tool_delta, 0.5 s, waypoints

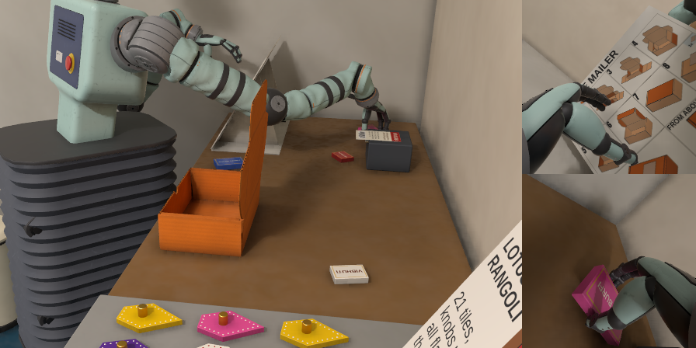R 331 520 1587, 0 100 0, 79 0 62, 55, tips 13 7 104, 18 74 105, 4 74 105. L -100 363 1740, 44 89 -9, -88 45 17, 74, tips 12 4 104, 18 -82 105, 3 -82 105. Base. Camera 556, 1 38 92, 100 -2 0

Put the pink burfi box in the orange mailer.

R500497387497500500483t501518498i500489500m500492499 L500500500500500500501t500500500i500500500m500500500 B500500500
